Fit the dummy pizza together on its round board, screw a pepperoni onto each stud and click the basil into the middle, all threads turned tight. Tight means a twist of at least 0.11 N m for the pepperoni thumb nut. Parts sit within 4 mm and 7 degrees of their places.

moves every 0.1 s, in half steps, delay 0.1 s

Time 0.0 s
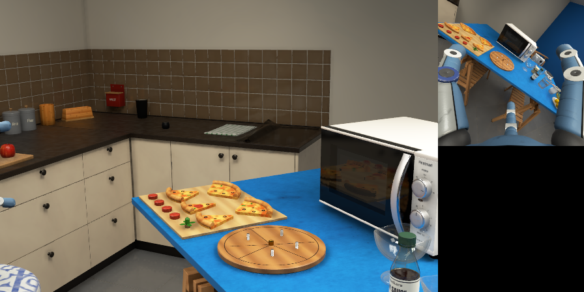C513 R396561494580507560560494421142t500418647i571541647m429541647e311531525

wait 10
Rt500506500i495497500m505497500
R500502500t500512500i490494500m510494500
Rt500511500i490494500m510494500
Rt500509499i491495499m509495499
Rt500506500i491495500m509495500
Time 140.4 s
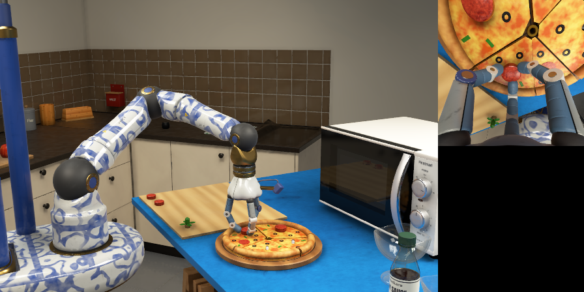C513 R517635586501600501432502427026t500478647i521508647m486512646e452554632

hold
Rt500509496i487496495m506493496
Rt500503499i496499499m502497499
R499496499t500499500i501500500m500501500
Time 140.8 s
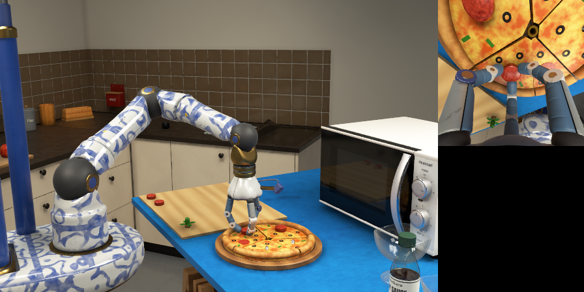C513 R517635586501600501432501427026t500478647i520509646m485511646e452554632

R499494499t500499500m499500500
R500492500t500498500i501501500m498501500
R500484500t500498500i501501500m498501500
R499474501500498500500t500497500i503502500m497502500
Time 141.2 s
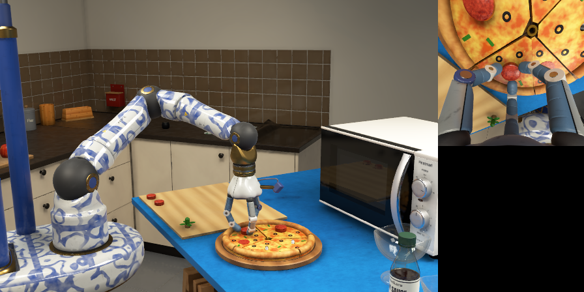C513 R517634586501600501432501427030t500475647i522510647m484512646e452553632

R492454506501484499500i502502500m495502500
R482440516501468496500t500499499i501502499m495501500e460462498
R459446543505454489500i499502499m496500500e422450506
R435464571509444481500i499502500e386444510
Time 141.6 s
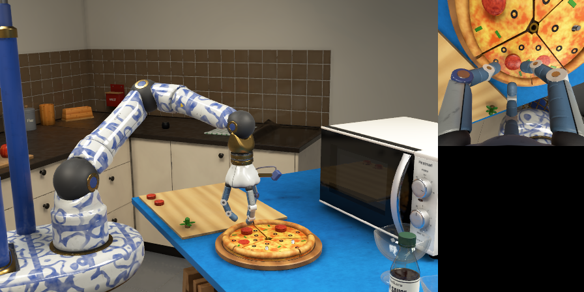C513 R515625588502600502441503420037t500472647i524512647m480514646e447548632

R420476584508440477500m498500500e364446506
R417482587505440477500e358458498
R417488590501440482500e363472494
R417492593497438483500e370486489
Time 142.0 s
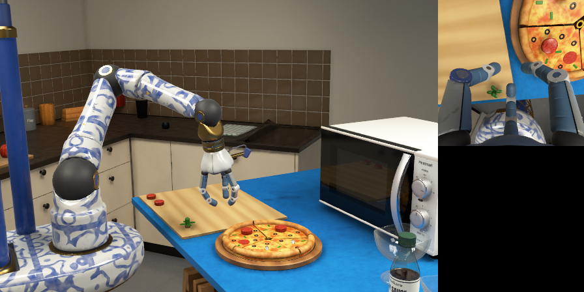C513 R498619607517598512486514402038t500473646i523514647m477513646e412536633

R417496593494438486500e377498488
R417498593490438490500
R419500591487440493500
R420504593486440498500
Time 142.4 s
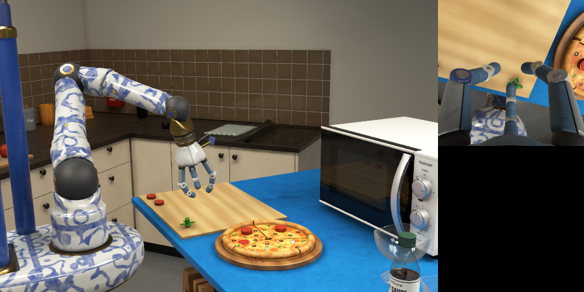C513 R481618627521597514532507406038t500473646i523514647m477514646e387537630

R420508593483438503500
R420510593483438509500
R420514593482440513500e477508495
R423518590481440517500e494510506
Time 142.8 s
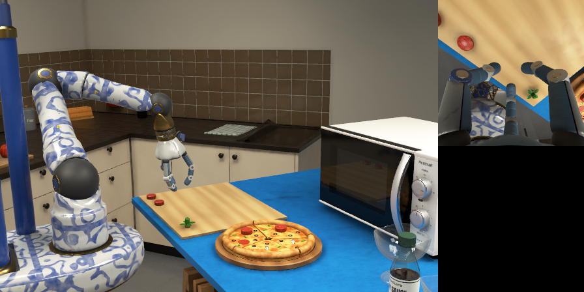C513 R466619644515598511566498425038t500473646i523514647m477514646e378539627

R435532577483438517500e510506512
R451542561489440514500e519504515
R473542535496452510500e519502512
R490536513499466504500
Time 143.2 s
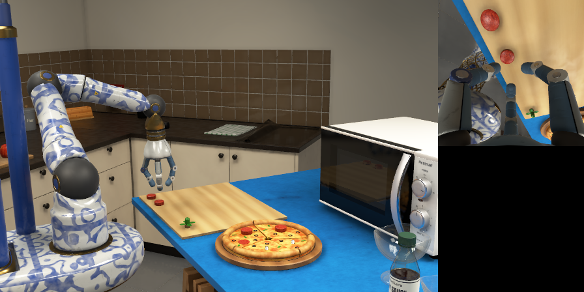C513 R450627661500600501594500466038t500473646i523514647m477514646e378541629

R501520501501482501500
hold
hold
R501514496t500497500i503501500m498501500
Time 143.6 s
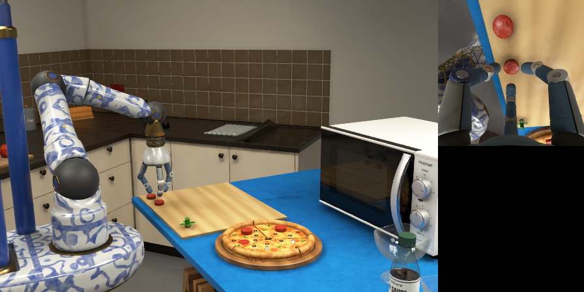C513 R450631661499600502597501477038t500473646i523514647m476514646e380541630

R504530493
R506530494i502501500
R504522496m499501500
R501516499
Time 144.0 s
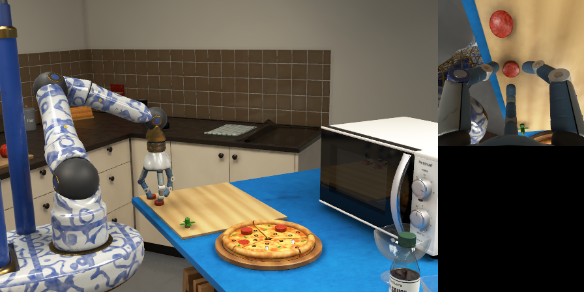C513 R451636660499600502597501477043t500470646i526515647m475515646e381542632

R500514500
R500510500
R500508500
hold
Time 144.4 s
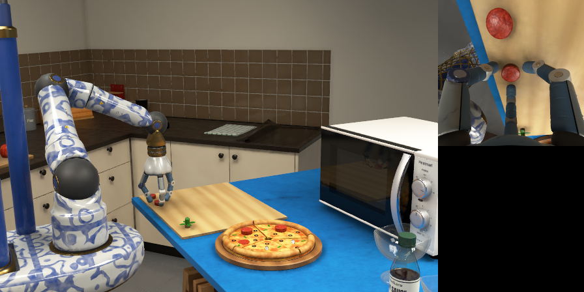C513 R451639660499600502597501476044t500470646i526515647m474515646e381543633

hold
hold
Rt500504500i495497500m504498500
hold
Rt500504500i495497500m504498500
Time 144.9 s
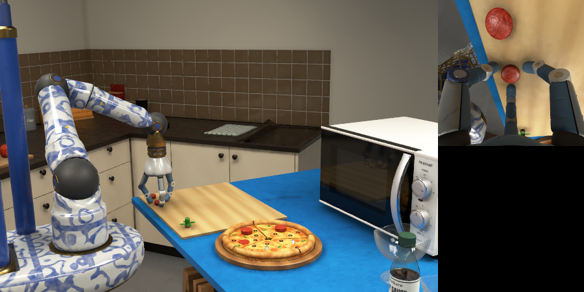C513 R451639660499600502597501476039t500472646i524513647m476514646e381543633

Rt500504500i495497500m504497500
Rt500504500i495497500m504497500
Rt500504500i495497499m504498500
Rt500499500i499499499m501500500
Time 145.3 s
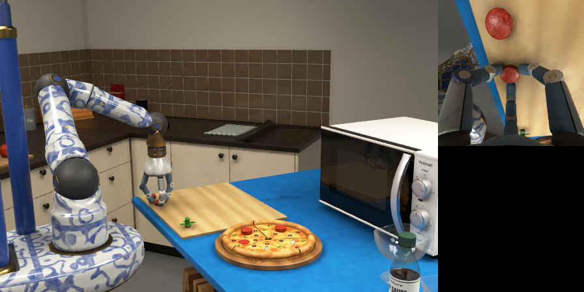C513 R451639660499600502597501476029t500476646i518510647m480511647e381543633

Rt500504498i494497497m505497497
Rt500508497i489494495m511494495
Rt500511496i486492493m514492493
R500498500
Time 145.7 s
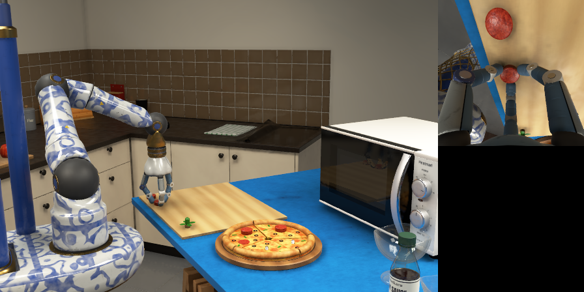C513 R451639660499600502597501476027t500477646i517510646m481511646e381543633

R500492500m513493494
R499484499
R500476497e496496493
R500468497
